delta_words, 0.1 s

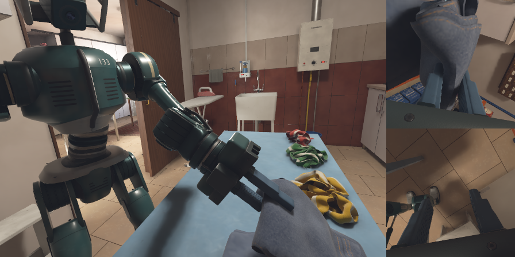R -422 151 129, 6 100 -6, -71 0 -70, 49. L 118 203 256, 75 57 -34, 51 -82 -24, 19. Base. Camera 1172, -2 25 97, 100 8 0

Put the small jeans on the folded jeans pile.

R right 0 L left 15 down 15 away 6 tipleft 1 close 9 B500500500
